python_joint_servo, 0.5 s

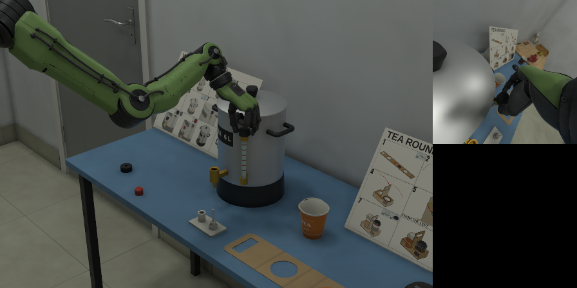R joints 25 40 76 -97 78, 492 -561 269, 2 -1 -100, -7 -100 0, 18, tips 12 24 125, 18 71 125, 6 43 74, -10 40 65. Torso joints 838. Base. Camera -993 -1206 1026, 80 40 -44, 44 -90 -1
arm.servo_j([0.437, 0.706, 1.319, -1.688, 1.356])
arm.gripper.move(0.018)
arm.move_thumb(0.012, 0.024, 0.125)
arm.move_index(0.018, 0.071, 0.125)
arm.move_middle(0.006, 0.043, 0.074)
arm.move_ring(-0.010, 0.040, 0.065)
torso.move(0.838)
base.move(0.000, 0.000, 0.000)

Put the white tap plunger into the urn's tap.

arm.servo_j([0.441, 0.709, 1.328, -1.705, 1.359])
arm.gripper.move(0.022)
arm.move_thumb(0.015, 0.023, 0.125)
arm.move_index(0.015, 0.071, 0.125)
arm.move_ring(-0.010, 0.040, 0.066)
